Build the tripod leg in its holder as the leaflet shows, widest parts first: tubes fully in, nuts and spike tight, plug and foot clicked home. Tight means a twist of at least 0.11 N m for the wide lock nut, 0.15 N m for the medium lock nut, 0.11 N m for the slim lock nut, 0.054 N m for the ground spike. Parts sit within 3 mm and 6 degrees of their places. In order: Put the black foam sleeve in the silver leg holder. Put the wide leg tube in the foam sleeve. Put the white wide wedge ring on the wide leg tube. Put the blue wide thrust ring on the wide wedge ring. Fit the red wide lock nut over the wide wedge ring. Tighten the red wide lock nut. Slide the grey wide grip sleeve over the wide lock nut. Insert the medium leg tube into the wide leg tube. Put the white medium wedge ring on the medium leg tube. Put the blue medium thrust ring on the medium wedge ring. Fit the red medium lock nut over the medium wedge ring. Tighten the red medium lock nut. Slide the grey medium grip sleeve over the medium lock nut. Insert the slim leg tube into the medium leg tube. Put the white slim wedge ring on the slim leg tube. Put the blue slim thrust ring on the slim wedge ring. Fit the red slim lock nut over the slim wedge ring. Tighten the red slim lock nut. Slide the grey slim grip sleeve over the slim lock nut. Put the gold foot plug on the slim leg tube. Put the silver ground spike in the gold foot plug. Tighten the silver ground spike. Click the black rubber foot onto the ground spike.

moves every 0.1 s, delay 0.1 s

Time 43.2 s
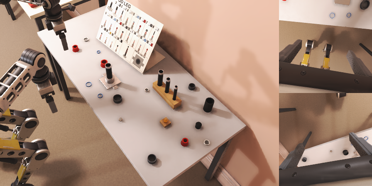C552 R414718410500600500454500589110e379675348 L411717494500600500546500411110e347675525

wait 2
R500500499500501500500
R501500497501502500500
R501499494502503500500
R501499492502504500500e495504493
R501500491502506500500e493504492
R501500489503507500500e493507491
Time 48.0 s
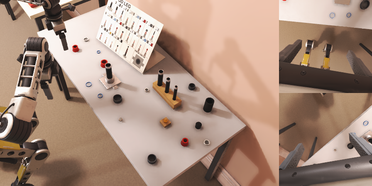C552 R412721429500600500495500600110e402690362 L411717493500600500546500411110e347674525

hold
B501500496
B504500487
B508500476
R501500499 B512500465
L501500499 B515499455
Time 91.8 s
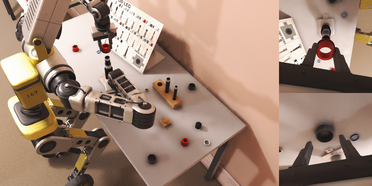C552 R471788470494596527402500479065e503716392 L459739503501600500407501465038e404661543

L500506500
hold
hold
hold
L501506500
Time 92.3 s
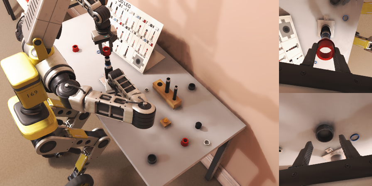C552 R471788470494596527402500479065e503716392 L459742502501600500409501459038e405661542

L501513500
L500517500
L500516500
L500514499
L500512500
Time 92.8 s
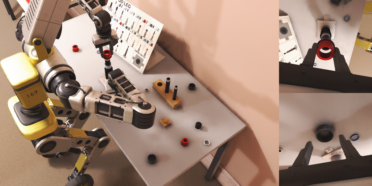C552 R471788470494596527402500479065e503716392 L460748502500600500409501459038e408663542

L500512500
L500512500
L500512500
L499510500
L499506500
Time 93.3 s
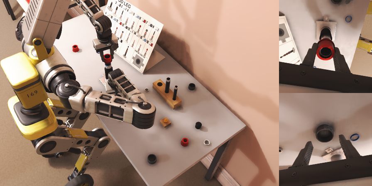C552 R471788470494596527402500479065e503716392 L460755502500600500409501459038e411665542

L500502500
hold
hold
L500508500
L500517500
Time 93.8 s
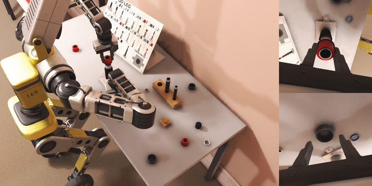C552 R471788470494596527402500479065e503716392 L460757502501600500409501459038e411665541

L500520500
L500518500
L500511500
L500505500500502500500
L500502500499516500500
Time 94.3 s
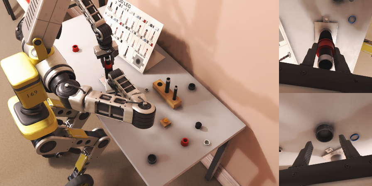C552 R471788470494596527402500479065e503716392 L459765502501600501409501459038e415668540

L500502499499533500500
L500502499500547500500
L500502499499555500500
L500502499499558500500
L500502499500559500500
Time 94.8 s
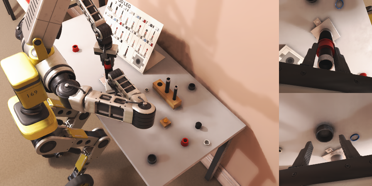C552 R471788470494596527402500479065e503716392 L459765502501600500405501532038e416674547

L499502499499559500500
L499502499499559500500
L499502500500559500500e502514509
L499502500500559501500
L499502500500559501500
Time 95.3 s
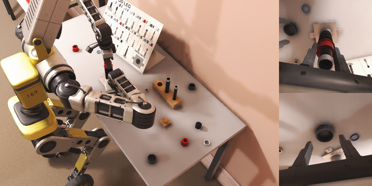C552 R471788470494596527402500479065e503716392 L459765502500600500485500599038e417682554

L499502500500559501500
L499502500500559501500
L499502501500559501500e502512505
L499502501500559501500
L499502501500559500500
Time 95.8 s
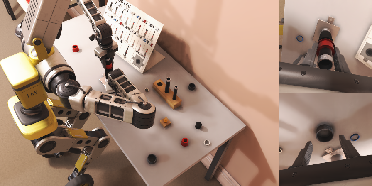C552 R471788470494596527402500479065e503716392 L459765502500600500581500559038e418690557

L500502501500558500500
L500502501500558501500e502509502
L500502501500559500500
L500502501500559500500
L500502501500559500500
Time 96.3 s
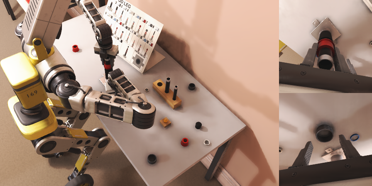C552 R471788470494596527402500479065e503716392 L459765502500600500590500456038e418695559

L500502501500559500500e501508502
L501502501500559500500
L501502500500557500500
L501502500500545500500
L501502500500532500510
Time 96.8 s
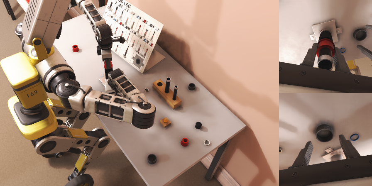C552 R471788470494596527402500479065e503716392 L459765502500600500505500400038e419700561

L501502500500517500500
L500502501500506500500
L500500501
L500499500500497500500
L500499500500483500500e500494498
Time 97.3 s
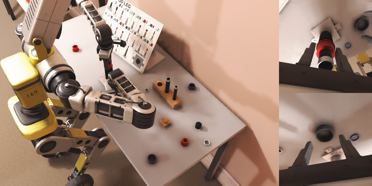C552 R471788470494596527402500479065e503716392 L460766502500600500484500401048e419702561

L500500500500467500500
L500500500500454500500
L500500501500446500500
L499500501500443500500e499490497
L499500500500442500500
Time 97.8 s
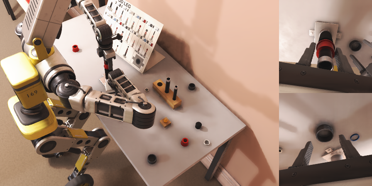C552 R471788470494596527402500479065e503716392 L460766502500600500556500417048e419699560

L500499500500442500500
L500500500500442500500
L500500500500442500500e499490496
L499500500500442500500
L499499500500442500500
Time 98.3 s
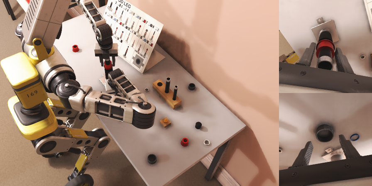C552 R471788470494596527402500479065e503716392 L459765502500600500599500512048e418694559

L500499500500442500500
L500500499500442500500e499487494
L500500499500442500500
L500499500500442500500
L500500500500442500500
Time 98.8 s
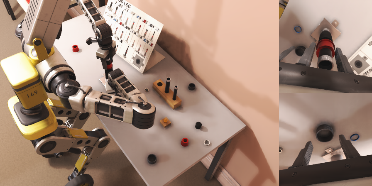C552 R471788470494596527402500479065e503716392 L459765502500600499535501594048e417688556

L500500500500442500500e499485491
L500500500500442500500
L500500500500442500500
L500500500500442501500
L500499500500442501500e498482486
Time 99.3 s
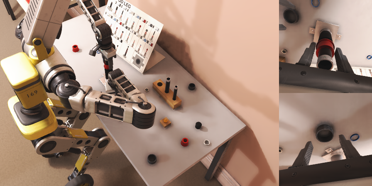C552 R471788470494596527402500479065e503716392 L459765502501600499433501575048e416680552

L500499500500442500500
L500500500501442500500
L500500500500444500500
L501499500500455500500
L500499500500469500460
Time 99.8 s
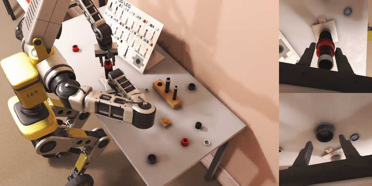C552 R471788470494596527402500479065e503716392 L459765502501600500402501479048e415671544

L500500500500484500460
L500500500500494500462
hold
hold
hold
L500500500500517500500
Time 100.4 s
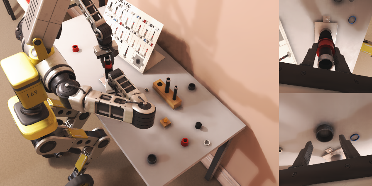C552 R471788470494596527402500479065e503716392 L459765502501600500409501458038e415668541

L500500500500535500500
L500500500500547500500
L500500500500554500500
L500500500500558500500
L500500500500558500500
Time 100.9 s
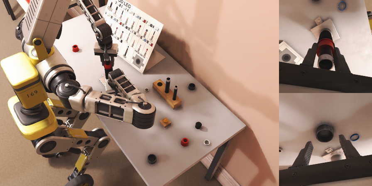C552 R471788470494596527402500479065e503716392 L459765502500600500402500522038e416674547

L500500500500558500500
L499500500499558500500
L499500500499558500500
L499500500500558500500e502512507
L499500500500558500500
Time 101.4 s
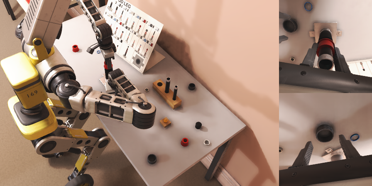C552 R471788470494596527402500479065e503716392 L460765502500600500475500597038e417684554

R500500500 L499501500499558500500
L499501500500558501500
L499501501500558501500e501511505
L499501501499558500500
L499501501500558500500
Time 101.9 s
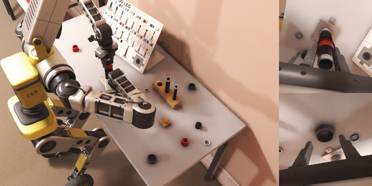C552 R471788470494596527402500479065e503716392 L459765502500600500574500567038e418690557

L499501501500558501500
L500501501500558501500e501507502
L500501501500558500500
L500501501500558500500
L500501501500558501500
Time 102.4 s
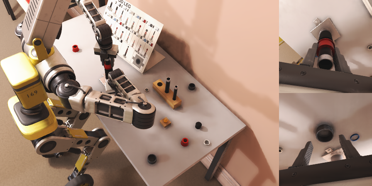C552 R471788470494596527402500479065e503716392 L459765502500600500594500465038e418695559

L500501501500558500500
L500501501500559500500e501506501
L500501501501556500500
L501501501500545500500
L501501501500532500510
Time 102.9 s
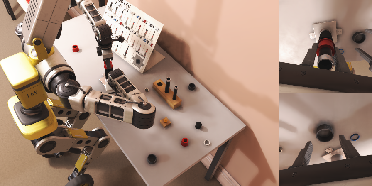C552 R471788470494596527402500479065e503716392 L459765502500600500514500401038e419700561

L501501501500517500500
L500500499500502500500
L500499499500484500500
L500500499500467500500
L500500500500454500500e500492497
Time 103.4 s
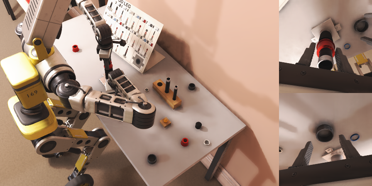C552 R471788470494596527402500479065e503716392 L459765502500600500494500400048e419701561

L499500500500446500500
L499500500500442500500
L500500500500442500500
L501500500500442500500e500489496
L500500500500442500500
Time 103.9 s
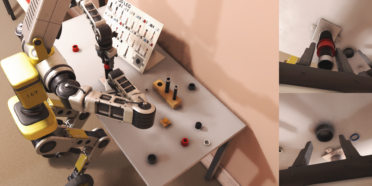C552 R471788470494596527402500479065e503716392 L459765502500600500580500440048e419698560

L499500500500442500500
L500500500500442500500
L500500499500442500500e499489496
L500500500500442500500
L500500500500442500500
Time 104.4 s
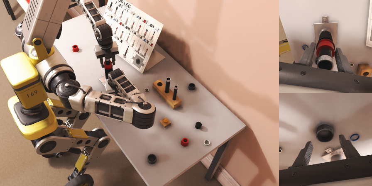C552 R471788470494596527402500479065e503716392 L459765502499600500590501543048e418692558

L500500500500442500500e498487495
L500500500500442500500
L500499500500441500500
L500500500500442500500
L500500500500442500500e498485491
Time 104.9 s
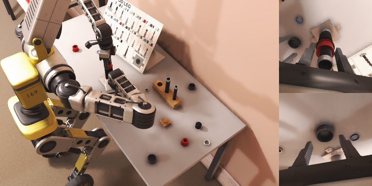C552 R471788470494596527402500479065e503716392 L459765502500600499503501600048e417686556

L500500500500442500500
L500500500500442500500
L500500500500442500500
L500500500500442500500
L500500500500442501500e499482483
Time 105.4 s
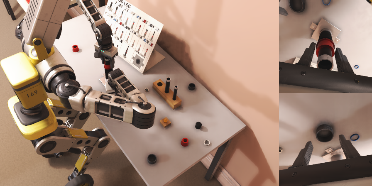C552 R471788470494596527402500479065e503716392 L459765502501600499413501549048e416678551

L500500500500444501500
L500499500501455500500
L500500500500469500460
L500500500500484500460
L500500500500495500462
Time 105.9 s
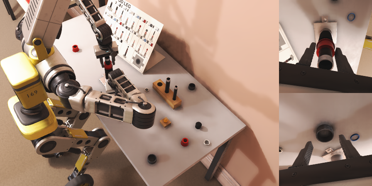C552 R471788470494596527402500479065e503716392 L459765502501600500406501467047e415670543

hold
L500500500500500500500
hold
hold
L500500500500517500500
L500500500500535500500
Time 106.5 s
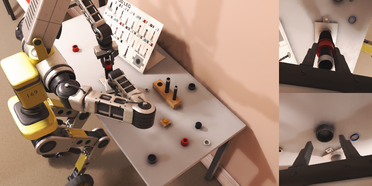C552 R471788470494596527402500479065e503716392 L459765502501600500408501461038e415669542

L500500500500547500500
L500500500500554500500
L500500500500557500500
L500500500500558500500
L500500500500558500500
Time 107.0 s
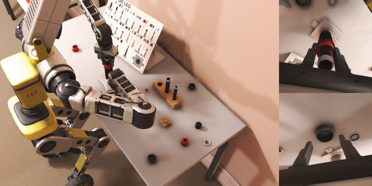C552 R471788470494596527402500479065e503716392 L459765502501600500415501552038e416677550

L500500500500558500500
L500500500500558500500
L500500500500558500500e501513508
L500500500500558500500
L500500500500558500500
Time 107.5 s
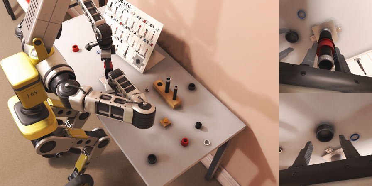C552 R471788470494596527402500479065e503716392 L459765502500600500507500600038e417686555

L500500500500558500500e501510505
L500500500500558501500
L500500500500558500500
L500500501499558500500
L500500501500558501500e501509503
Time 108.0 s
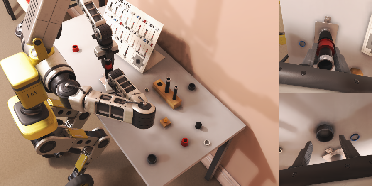C552 R471788470494596527402500479065e503716392 L459765502500600500592500540038e418692558

L500500501500558500500
L500500501500558500500
L500500501500559500500
L500500501500559500500e501505501
L500500501500558500500
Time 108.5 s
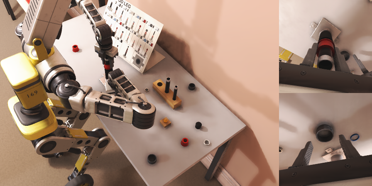C552 R471788470494596527402500479065e503716392 L459765502500600500577500437038e419698560

L500500501500558500500
L500500501500556500500
L500500500500545500500
L500500500500531500510
L500500500500516500500
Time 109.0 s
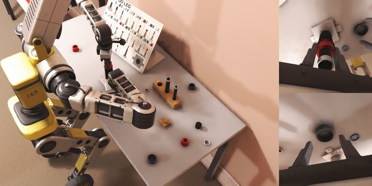C552 R471788470494596527402500479065e503716392 L459765502501600500493500400041e419701561

L500500500500503500500
L500500500500484500500
L500500500500467500500e500493498
L500500500500454501500
L500500500500446500500
